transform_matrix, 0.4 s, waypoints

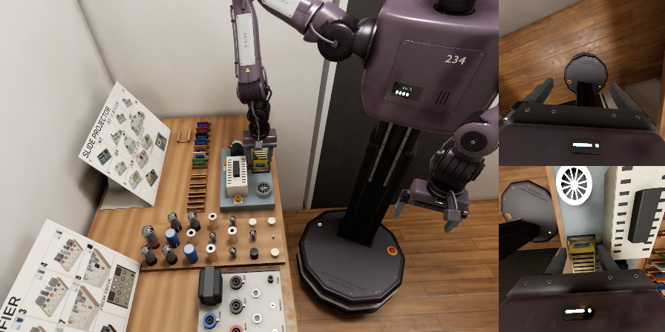R 182 -414 97, 0 0 -100, 48 -88 0, 59. L 305 97 197, 0 0 -100, 8 -100 0, 110. Base. Camera 866 -84 864, -60 -33 -73, -44 90 -4
right matrix: 0.877 0.480 -0.002 0.182 0.480 -0.877 0.003 -0.414 0.000 -0.004 -1.000 0.097; gripper: 0.059
left matrix: 0.997 0.080 -0.003 0.305 0.080 -0.997 0.003 0.097 -0.003 -0.004 -1.000 0.197; gripper: 0.110
base: 0.000 0.000 0.000

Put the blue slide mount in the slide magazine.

right matrix: 0.965 0.263 -0.003 0.179 0.263 -0.965 0.001 -0.435 -0.003 -0.002 -1.000 0.134
left matrix: 0.997 0.080 -0.003 0.305 0.080 -0.997 0.003 0.097 -0.003 -0.003 -1.000 0.197
